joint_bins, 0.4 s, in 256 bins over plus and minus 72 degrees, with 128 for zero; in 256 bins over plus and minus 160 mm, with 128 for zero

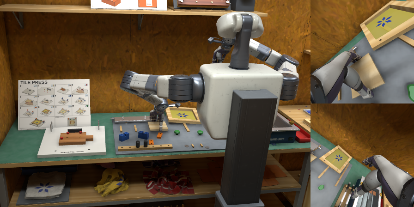R joints 91 34 -67 97 -119 94 -123, 612 -125 405, 0 0 -100, 100 0 0, 96, tips 15 -12 123, 21 106 124, 4 106 125, -13 107 122, -28 104 102. L joints 79 32 -117 77 41 -40 81, 660 192 29, 2 2 -100, -100 0 -2, 96, tips 15 18 120, 21 -108 123, 4 -109 124, -12 -109 120, -29 -107 101. Torso joints 823. Base. Camera -1133 538 869, 92 -16 -36, -16 -99 4

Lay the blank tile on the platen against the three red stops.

128 128 128 128 128 128 128 255 128 128 128 128 128 128 128 128 128 128 128 128 128 128 128 128 128 128 128 128 128 128 245 128 116 131 128 136 131 128 131 129 128 131 128 129 131 130 128 128 128 128
